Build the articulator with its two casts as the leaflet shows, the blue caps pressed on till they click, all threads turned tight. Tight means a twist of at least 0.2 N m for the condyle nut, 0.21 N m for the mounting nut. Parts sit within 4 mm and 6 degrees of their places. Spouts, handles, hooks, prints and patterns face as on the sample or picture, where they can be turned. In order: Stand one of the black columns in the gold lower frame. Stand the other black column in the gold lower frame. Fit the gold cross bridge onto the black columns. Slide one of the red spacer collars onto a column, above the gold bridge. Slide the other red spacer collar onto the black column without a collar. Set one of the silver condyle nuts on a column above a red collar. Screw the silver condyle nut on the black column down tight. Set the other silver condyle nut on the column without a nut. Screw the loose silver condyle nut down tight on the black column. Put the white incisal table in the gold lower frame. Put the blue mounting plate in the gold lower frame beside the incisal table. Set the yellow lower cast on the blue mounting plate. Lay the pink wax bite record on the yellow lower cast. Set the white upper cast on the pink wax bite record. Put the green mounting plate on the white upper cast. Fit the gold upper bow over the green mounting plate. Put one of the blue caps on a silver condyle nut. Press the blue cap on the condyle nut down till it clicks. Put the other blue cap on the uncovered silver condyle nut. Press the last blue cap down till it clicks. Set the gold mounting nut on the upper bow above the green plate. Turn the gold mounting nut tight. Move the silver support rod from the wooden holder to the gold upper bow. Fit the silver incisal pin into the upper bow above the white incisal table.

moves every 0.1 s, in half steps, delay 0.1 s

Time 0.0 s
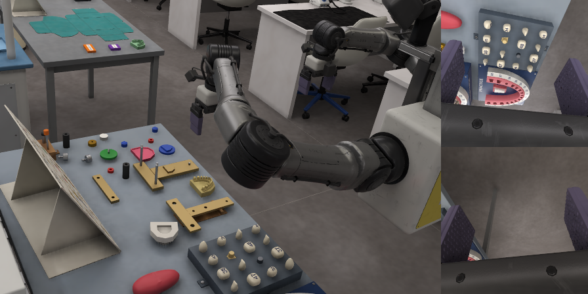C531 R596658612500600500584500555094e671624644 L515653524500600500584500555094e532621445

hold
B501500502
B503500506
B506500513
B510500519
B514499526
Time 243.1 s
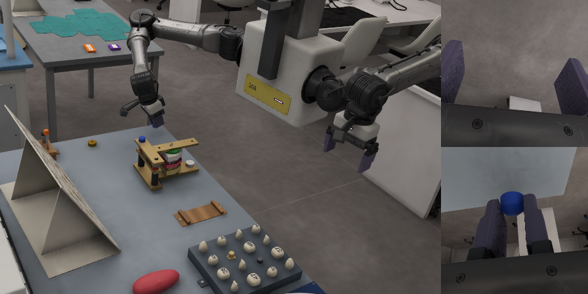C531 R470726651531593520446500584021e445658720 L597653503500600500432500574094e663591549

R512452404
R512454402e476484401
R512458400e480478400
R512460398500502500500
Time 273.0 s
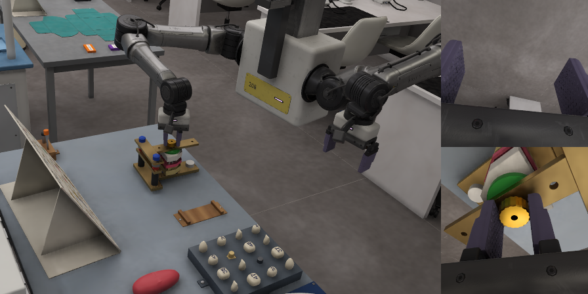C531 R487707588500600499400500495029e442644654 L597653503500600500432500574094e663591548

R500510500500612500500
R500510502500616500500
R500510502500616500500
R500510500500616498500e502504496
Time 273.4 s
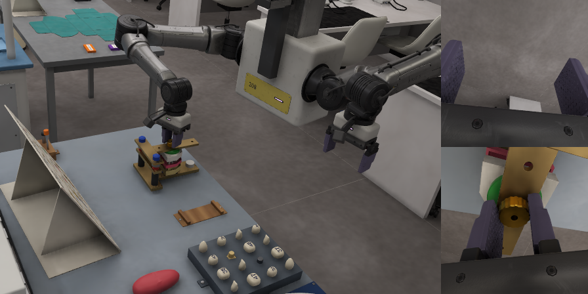C531 R487707588499600499423500564029e442644654 L597653503500600500432500574094e663591548

R500510500500616498500e502500496
R500510502500616500500
R500510502500616500500
R500510502500616500500
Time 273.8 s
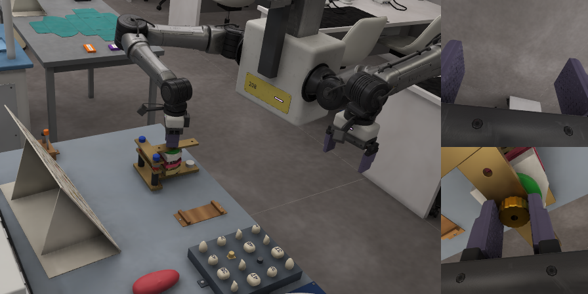C531 R487707588499600500495500600029e442644653 L597653503500600500432500574094e663590548

R500510502498616498500
R500510502498618500500e500504500
R500510502500616500500e500504500
R500510502500616500500e500502500
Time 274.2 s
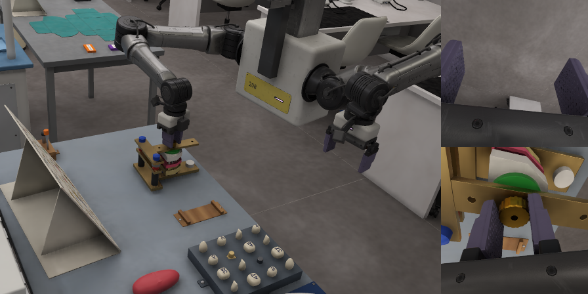C531 R487707588500600500569500573029e442645654 L597653503500600500432500574094e663590548

R500510502500616500500
R500510502500616500500
R500510502500616500500
R500510502500616500500e498504502
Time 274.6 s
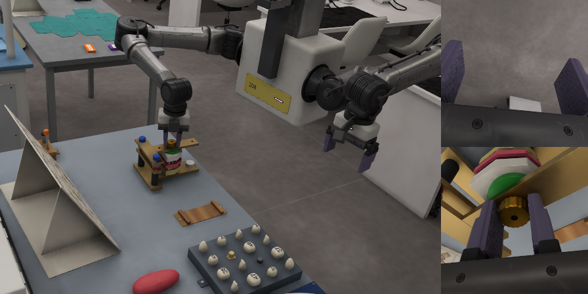C531 R487707587500600500600500500029e442645654 L597653503500600500432500574094e663591548

R500510502500616500500e498502502
R500510502500616500500e500506500
R502510502500616498500e500508500
R502510502500616498500e500508500
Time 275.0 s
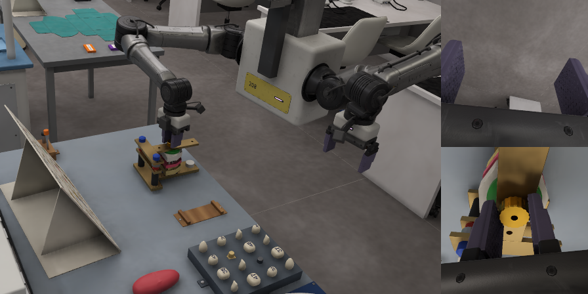C531 R487707587499600500568500427029e442645654 L597653503500600500432500574094e663590548

R502510502500616498500e500506500
R502510502500616498500
R502510502500610500500
R502510502500600500500
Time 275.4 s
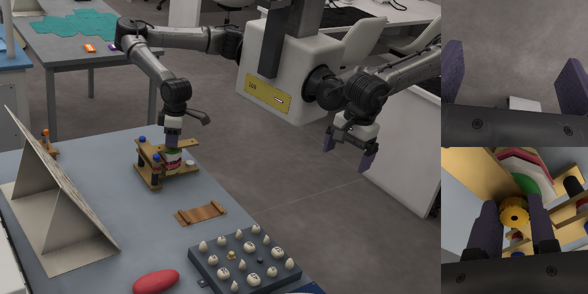C531 R487707588500600500494500400029e442646654 L597653503500600500432500574094e663591548

R500510500500572500500
R500510500500538498500
hold
hold
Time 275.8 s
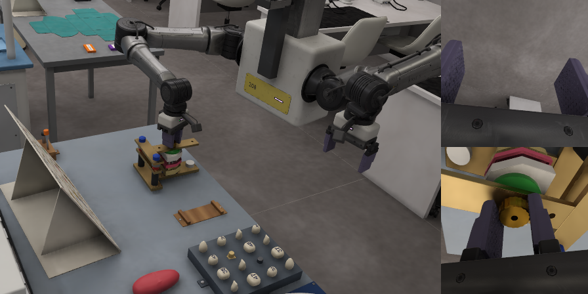C531 R487707588500600500446500416029e442647654 L597653503500600500432500574094e663591548

R502510502500500500510
hold
hold
hold
hold
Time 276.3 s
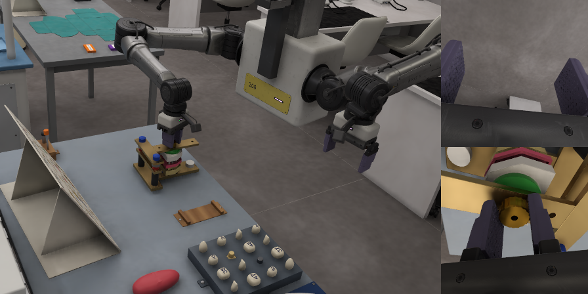C531 R487708588500600500445500416033e442647654 L597653503500600500432500574094e663591548

hold
R498498498500494500500
R498500500500466500500
R500500500500434500500e500492500
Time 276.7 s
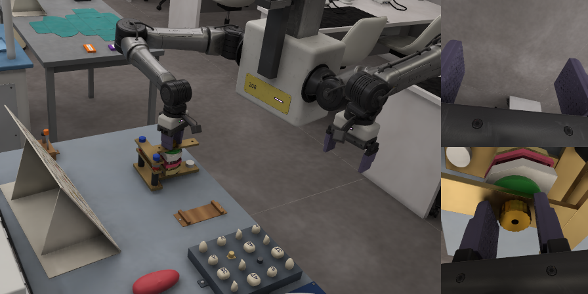C531 R487708588500600500448500414039e442647654 L597653503500600500432500574094e663591548

R500500500500408500500
R500498500500394500500
R500500500500386502500
R500500500498384500500e502494498
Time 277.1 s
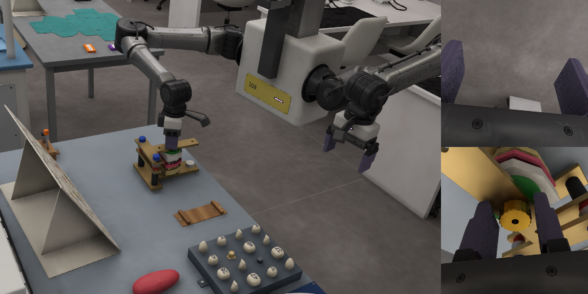C531 R487708588500600500512500401039e442647654 L597653503500600500432500574094e663591548

R500500500500386500500
R500498500500386500500
R500498500500386500500
R500500500500386500500
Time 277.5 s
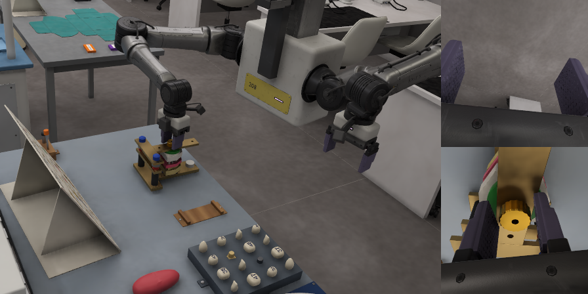C531 R487708588500600500581500441039e442646654 L597653503500600500432500574094e663591548

R500500500500386502500e498494502
R500500500500384500500
R500498500500384500500
R500500500500386500500e502496498
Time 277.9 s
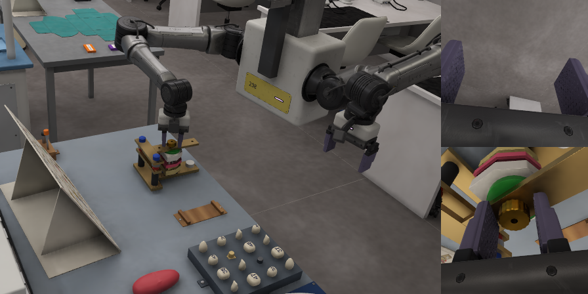C531 R487708588500600500598500518039e442646654 L597653503500600500432500574094e663590548

R500500500500386500500
R500500500500386500500
R500498500500384500500
R500500500500386500500e500494500
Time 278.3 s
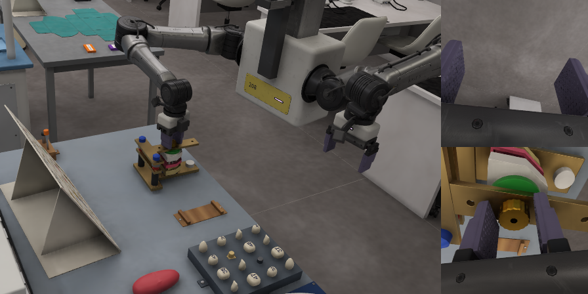C531 R487708588500600500554500584039e442645654 L597653503500600500432500574094e663591548

R500500500500386500500
R500500500500386500500
R500500500500386500500
R500498500500386500500e500498500
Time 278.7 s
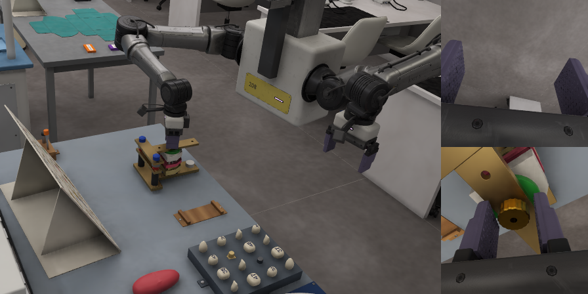C531 R487708588500600500476500597039e442645654 L597653503500600500432500574094e663590548

R500498500500386500500
R500500500500384502500
R500500500500384500500e502496498
R500500500500388500500
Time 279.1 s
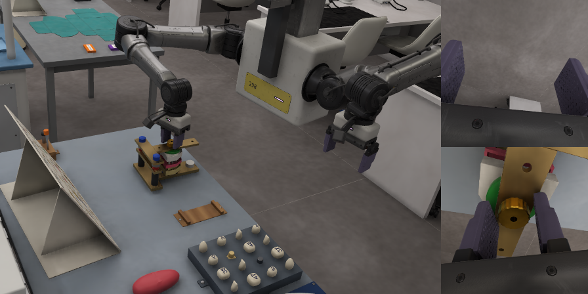C531 R487708588499600500413500549039e442645654 L597653503500600500432500574094e663590548

R500498500500398500500
R500498500500414500500
R500500500500446500500
hold
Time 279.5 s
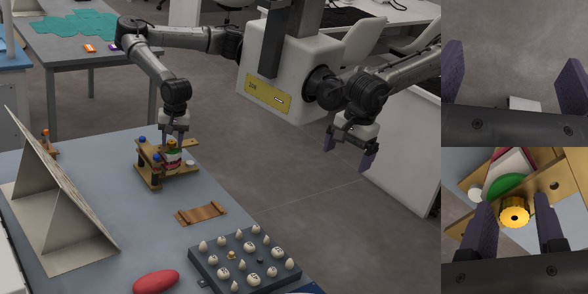C531 R487707588500600500402500481039e442645654 L597653503500600500432500574094e663591548

hold
hold
R500500500500500500461
hold
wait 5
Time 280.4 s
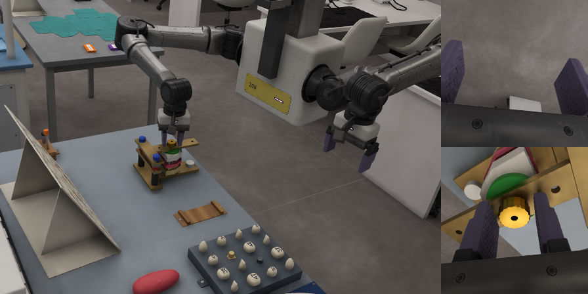C531 R487707588500600500402500480039e442645654 L597653503500600500432500574094e663591548

hold
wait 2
R500502500
R500506500
R500508500500518500500
